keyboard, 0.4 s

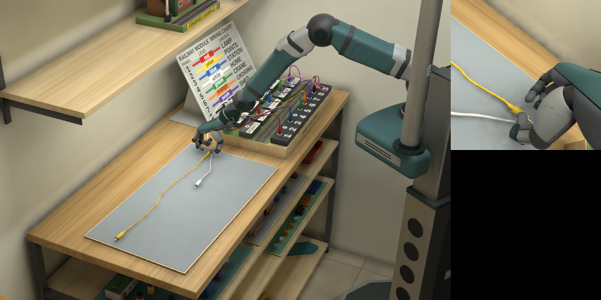R -58 1260 2051, -7 99 -14, -89 0 45, 11, tips 17 29 107, 17 65 108, 6 44 74. Base. Camera 2102, 0 52 85, 100 0 0

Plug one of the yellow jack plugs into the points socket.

> a10 f11 w4 x1
